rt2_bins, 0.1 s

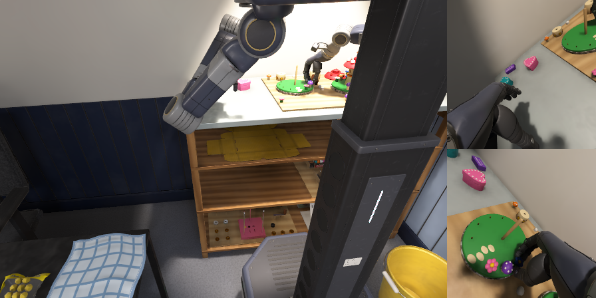R 554 -148 910, 0 0 -100, 95 30 0, 17, tips 15 31 124, 24 63 126, 6 63 125, -10 43 56, -22 41 51. L 407 233 975, 0 0 -100, -100 0 0, 96, tips 15 12 123, 21 -106 124, 4 -106 125, -13 -107 122, -28 -104 102. Base. Camera -532 367 1303, 83 -8 -55, -11 -99 -3

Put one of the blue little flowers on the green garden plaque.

0 128 128 128 128 128 128 200 128 127 128 128 129 128 128 129 128 128 128 128 128 128 128 128 128 128 128 128 128 0 128 128 128 128 128 128 128 128 128 128 128 128 128 128 128 128 128 128
